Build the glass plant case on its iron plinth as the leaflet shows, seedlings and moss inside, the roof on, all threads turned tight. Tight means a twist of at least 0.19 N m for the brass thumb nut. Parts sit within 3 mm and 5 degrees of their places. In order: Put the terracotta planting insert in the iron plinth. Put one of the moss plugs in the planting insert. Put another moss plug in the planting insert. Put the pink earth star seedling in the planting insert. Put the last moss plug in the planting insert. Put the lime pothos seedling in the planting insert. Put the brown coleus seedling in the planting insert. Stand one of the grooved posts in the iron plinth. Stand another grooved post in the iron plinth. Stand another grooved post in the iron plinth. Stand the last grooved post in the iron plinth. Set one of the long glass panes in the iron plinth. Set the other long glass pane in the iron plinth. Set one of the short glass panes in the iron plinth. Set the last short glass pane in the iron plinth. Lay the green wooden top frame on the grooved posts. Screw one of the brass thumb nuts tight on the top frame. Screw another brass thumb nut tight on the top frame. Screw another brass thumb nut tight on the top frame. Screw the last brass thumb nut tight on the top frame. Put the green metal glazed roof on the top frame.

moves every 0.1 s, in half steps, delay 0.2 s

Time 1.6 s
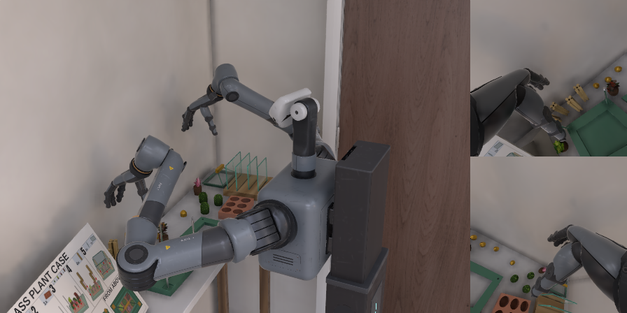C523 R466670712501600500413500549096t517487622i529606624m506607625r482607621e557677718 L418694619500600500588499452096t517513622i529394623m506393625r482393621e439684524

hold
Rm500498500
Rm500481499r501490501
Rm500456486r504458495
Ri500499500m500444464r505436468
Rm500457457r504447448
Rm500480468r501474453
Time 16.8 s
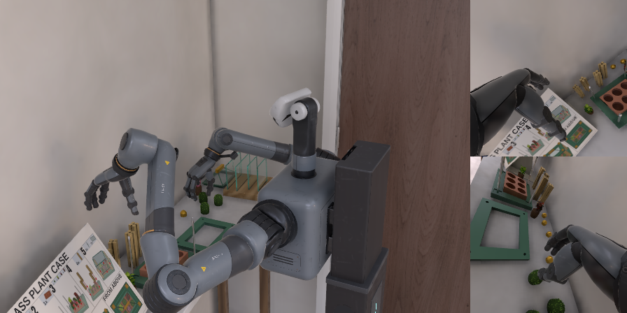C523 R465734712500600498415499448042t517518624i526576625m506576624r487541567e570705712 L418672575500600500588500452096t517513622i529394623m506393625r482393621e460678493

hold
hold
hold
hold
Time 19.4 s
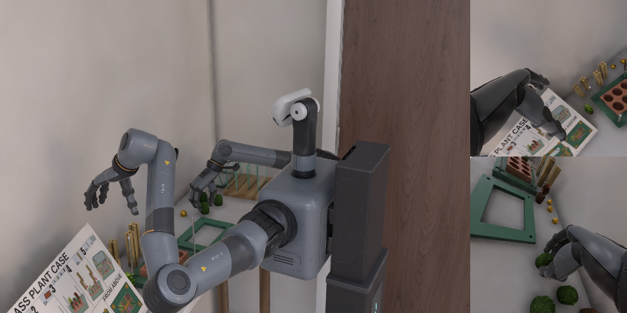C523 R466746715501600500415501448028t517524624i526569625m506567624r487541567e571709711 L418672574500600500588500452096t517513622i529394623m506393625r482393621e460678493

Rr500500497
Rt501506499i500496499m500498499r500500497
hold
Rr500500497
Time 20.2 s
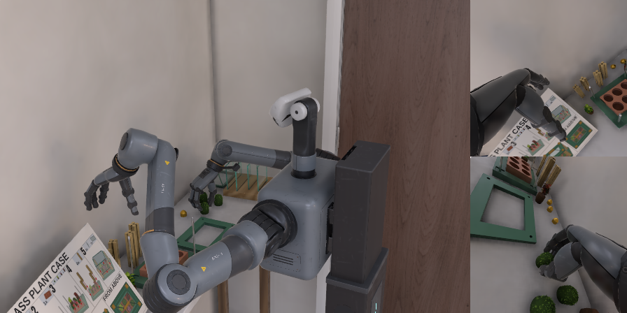C523 R466746714501600500415501448027t517525623i526569625m506567624r487541560e571708711 L418672574500600500588500452096t517513622i529394623m506393625r482393621e460678493

R490454450500492500500i500495499m500497499
R485454425500486500500
R481458407500482500500
R479462395500482500500t501508498r500501499
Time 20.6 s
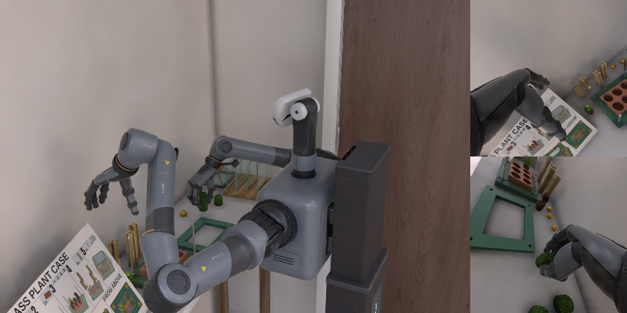C523 R465738706501600501417501444026t517526624i526569625m506567624r487542558e568707712 L418672575500600500588500452096t517513622i529394623m506393625r482393621e460678493

R481464394500482500500
R481464394500482500500
R481464394500482500500r500500499
R479464395500482500500m500497499
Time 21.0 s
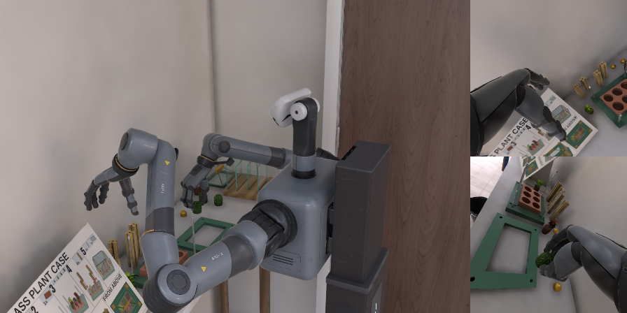C523 R460730684501600501426501433026t517526623i526569625m506567624r486543558e558707712 L418672574500600500588500452096t517513622i529394623m506393625r482393621e460678493

R479464395500482500500
R479464395499480501500
R479466395497480500500
R479472395497482500500
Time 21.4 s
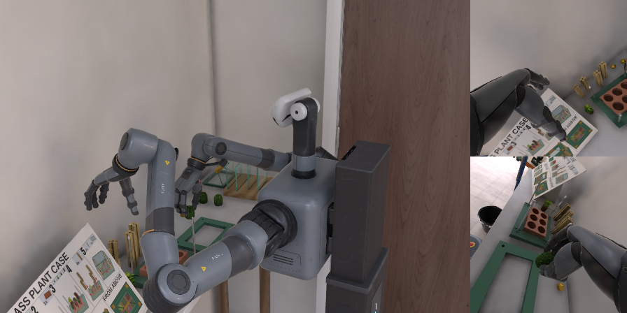C523 R455722660501600502436502423026t517526623i526569625m506567624r486543557e542707710 L418672574500600500588500452096t517513622i529394623m506393625r482393621e460678493

R479478395500482500500
R484496407500484500500
R486520427499488501500
R491546454499492501500
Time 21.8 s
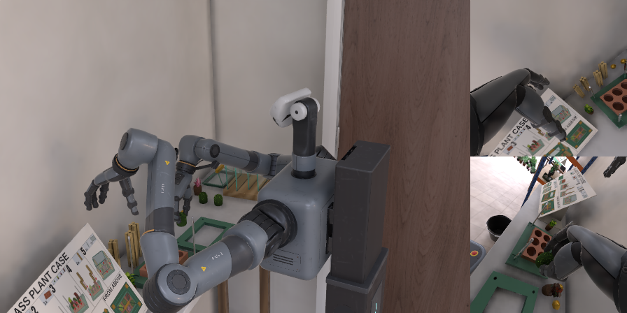C523 R450717635501600502448502414026t517526623i526569625m506567624r486543557e525705703 L418672574500600500588500452096t517513622i529394623m506393625r482393621e460678493

R497566479
R499566493
R500550500
R501530501
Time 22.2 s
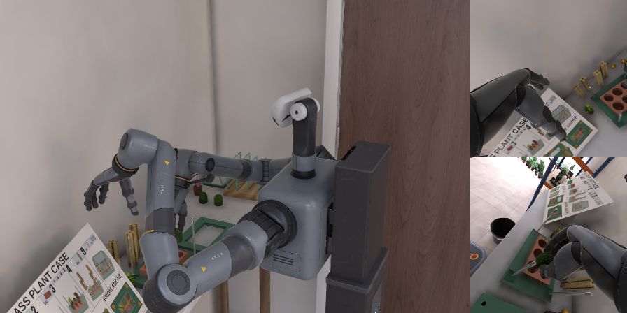C523 R449728629501600502452502412026t517526623i526569625m506567624r486543557e525711700 L418672574500600500588500452096t517513622i529394623m506393625r482393621e460678493

R500512500
hold
hold
hold
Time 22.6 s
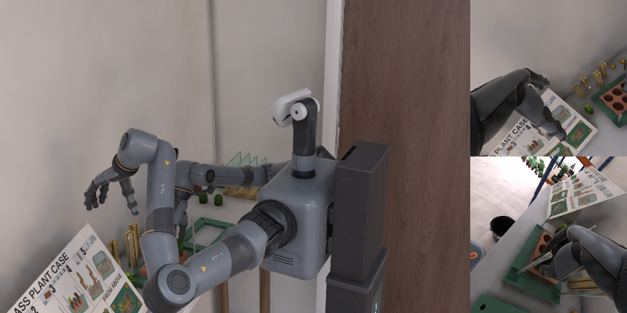C523 R449733629501600501452502413026t517526623i526569625m506567624r486543557e526712700 L418672574500600500588500452096t517513622i529394623m506393625r482393621e460678493

R500508500
R499516501
R499524501
R497526500
R499524499
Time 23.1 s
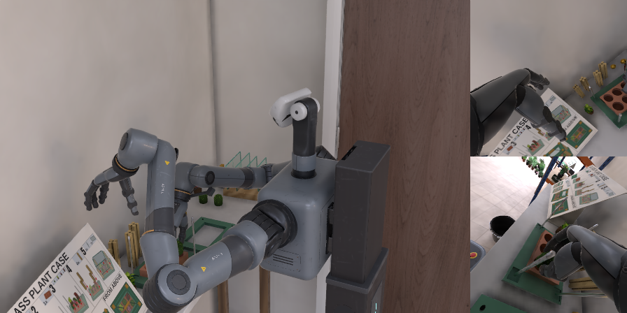C523 R448736629501600501452502413026t517526623i526569625m506567624r486543557e527714699 L418672574500600500588500452096t517513622i529394623m506393625r482393621e460678493

R501516499
R501508501
hold
hold
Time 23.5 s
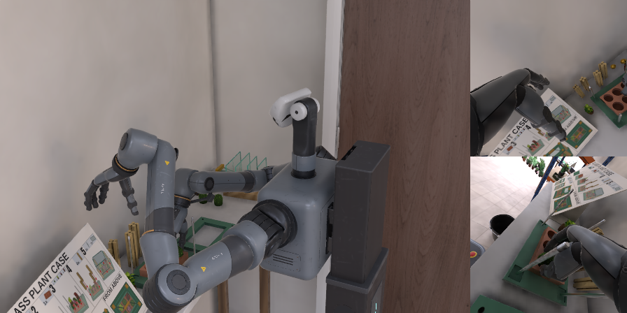C523 R448740629501600501452502413026t517526623i526569625m506567624r486543557e528715699 L418672574500600500588500452096t517513622i529394623m506393625r482393621e460678493

hold
Rt500504500i500497500m500498500
R500500500t500500501i500499500m500499500
Rt500499500i500501500m500501500
Rt500499500i500502500m500502500
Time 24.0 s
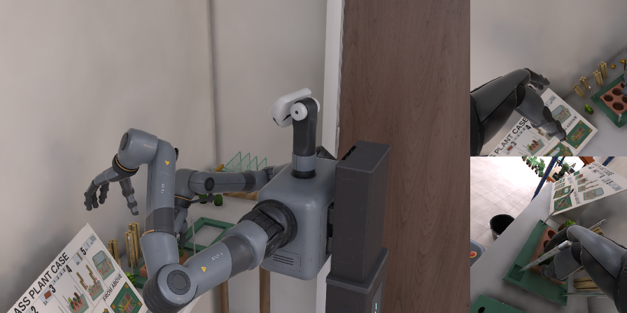C523 R448740629501600501452501413027t517525624i526569625m506567625r486543557e528715699 L418672574500600500588500452096t517513622i529394623m506393625r482393621e460678493

Rt500499499i500503500m500503500
Rt500498499i500504500m500503500
Rt500494500i501508500m500507500r500499504
Ri501508500r500498506
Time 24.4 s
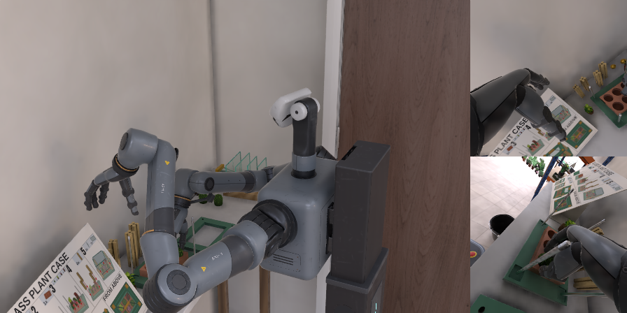C523 R448740629501600501452502413032t517523623i526572625m506570624r486543557e528715699 L418672574500600500588500452096t517513622i529394623m506393625r482393621e460678493

Ri501508500r500498507
Rr500499505
Ri500499500m500501500r500500504
Ri500496500
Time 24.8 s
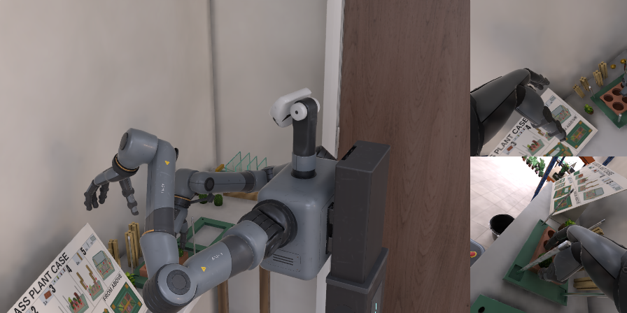C523 R448740629501600501452502413044t516518624i527580625m506575624r487540564e528715699 L418672574500600500588500452096t517513622i529394623m506393625r482393621e460678493

R500490500m500501500r500500502
R500474500
R500450500
R503426500
